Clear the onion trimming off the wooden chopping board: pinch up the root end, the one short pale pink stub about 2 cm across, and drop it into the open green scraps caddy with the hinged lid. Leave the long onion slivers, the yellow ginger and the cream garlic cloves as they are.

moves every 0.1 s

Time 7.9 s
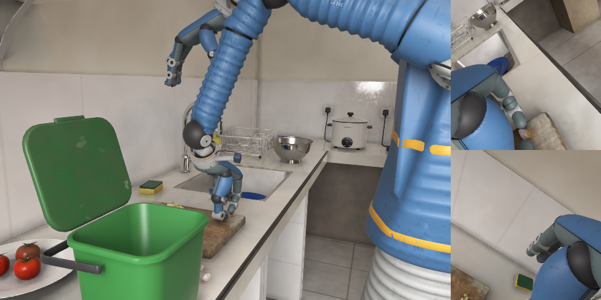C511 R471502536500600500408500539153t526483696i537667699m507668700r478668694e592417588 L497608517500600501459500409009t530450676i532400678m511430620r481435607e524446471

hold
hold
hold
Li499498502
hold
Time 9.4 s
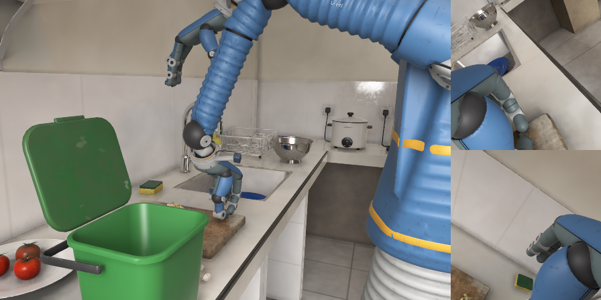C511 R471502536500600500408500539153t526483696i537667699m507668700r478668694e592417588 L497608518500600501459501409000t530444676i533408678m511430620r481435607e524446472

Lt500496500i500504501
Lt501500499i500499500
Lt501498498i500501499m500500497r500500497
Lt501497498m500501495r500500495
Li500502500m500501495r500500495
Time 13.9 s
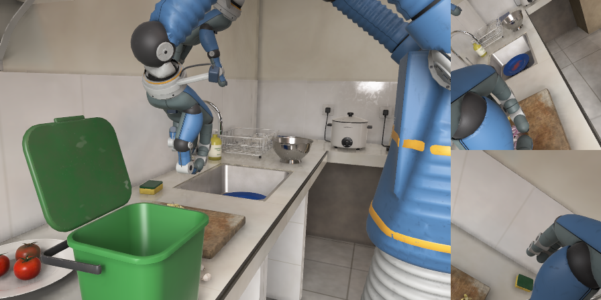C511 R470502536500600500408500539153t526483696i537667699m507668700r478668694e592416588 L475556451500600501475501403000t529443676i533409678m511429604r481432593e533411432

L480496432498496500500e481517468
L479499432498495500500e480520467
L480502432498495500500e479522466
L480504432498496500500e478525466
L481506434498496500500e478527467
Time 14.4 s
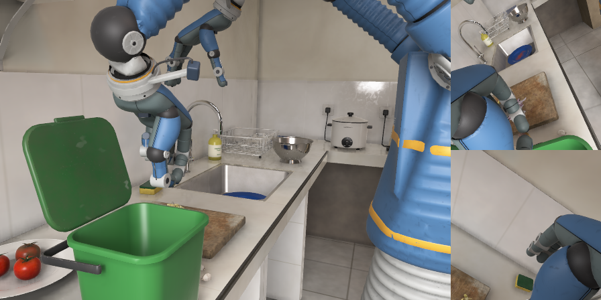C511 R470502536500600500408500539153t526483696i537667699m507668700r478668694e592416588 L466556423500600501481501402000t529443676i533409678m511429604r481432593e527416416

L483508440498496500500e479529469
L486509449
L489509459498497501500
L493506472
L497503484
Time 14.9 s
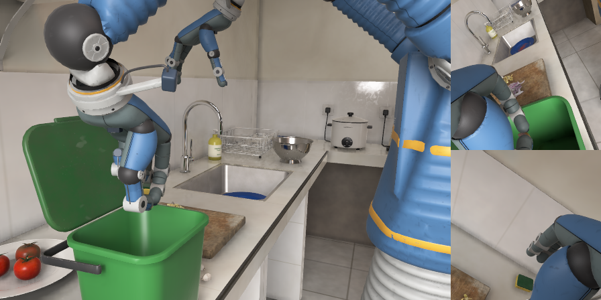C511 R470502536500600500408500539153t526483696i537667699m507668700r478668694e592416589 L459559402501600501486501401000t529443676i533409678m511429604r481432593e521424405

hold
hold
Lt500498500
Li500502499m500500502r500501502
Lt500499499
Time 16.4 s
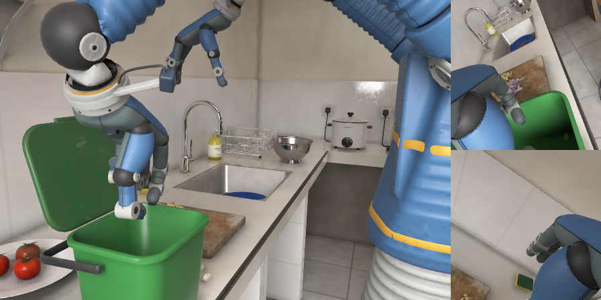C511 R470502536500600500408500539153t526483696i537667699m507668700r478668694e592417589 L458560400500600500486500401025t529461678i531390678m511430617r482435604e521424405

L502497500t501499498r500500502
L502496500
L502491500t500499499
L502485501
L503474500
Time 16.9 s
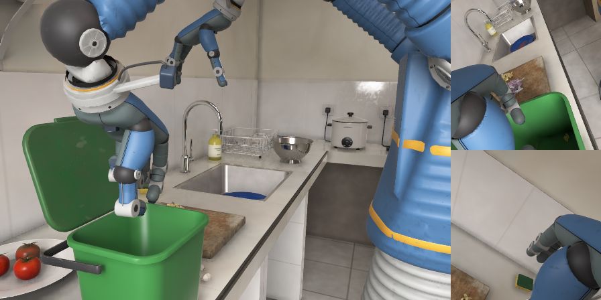C511 R470502536500600500408500539153t526483696i537667699m507668700r478668694e592417589 L458558400500600500486500401024t530460676i530390678m510430619r482435606e522423405

L505464499m500500501
L510454497e513483501
L514449496e516480500
L517454495
L517462494
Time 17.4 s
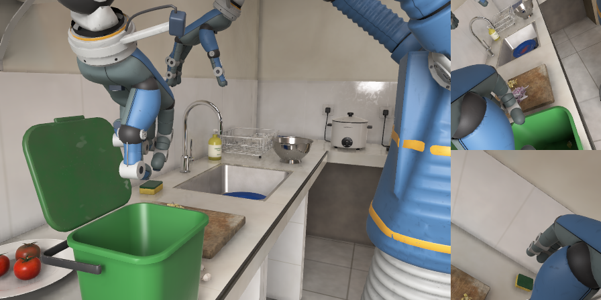C511 R471502536500600500408500539153t526483696i537667699m507668700r478668694e592416589 L462541399499600500486500401024t530460676i530390678m510430620r482435606e530413406

L513477496
L507488498
hold
hold
hold
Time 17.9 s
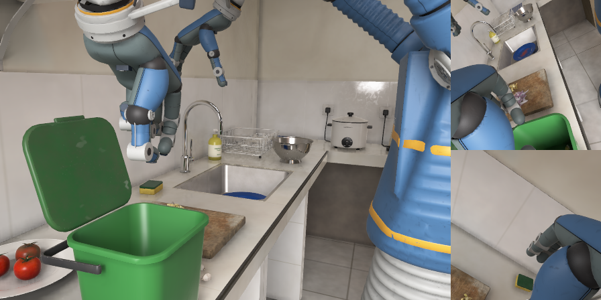C511 R470502536500600500408500539153t526483696i537667699m507668700r478668694e592417588 L465535397500600500486500401024t530460676i530390678m510430620r482435606e533410406

hold
hold
hold
L503498501
hold
L503497501
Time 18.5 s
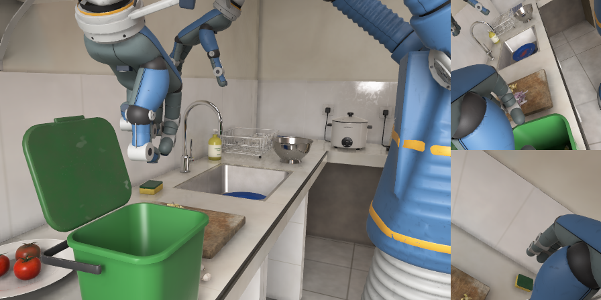C511 R470502536500600500408500539153t526483696i537667699m507668700r478668694e592417589 L465535397500600500486500401024t530460676i530390678m510430620r482435606e533410406

hold
hold
hold
hold
hold
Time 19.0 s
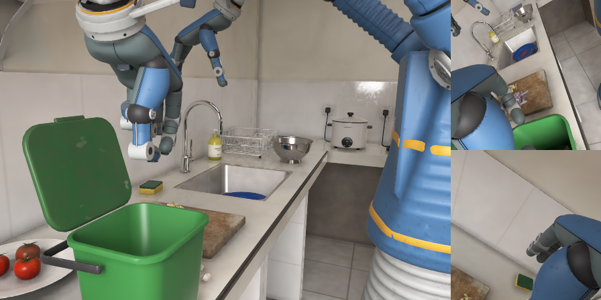C511 R470502536500600500408500539153t526483696i537667699m507668700r478668694e592417589 L465535397500600500486500401024t530460676i530390678m510430620r482435606e533410407

hold
hold
hold
hold
hold
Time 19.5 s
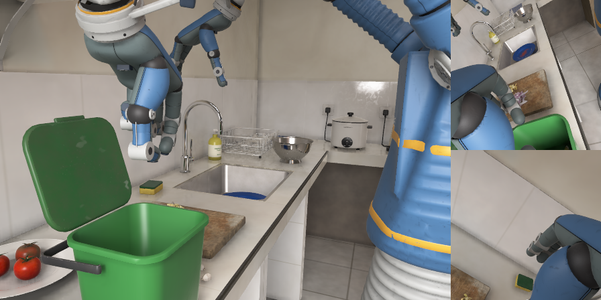C511 R470502536500600500408500539153t526483696i537667699m507668700r478668694e592417589 L465535397500600500486500401024t530460676i530390678m510430620r482435606e533410407

done
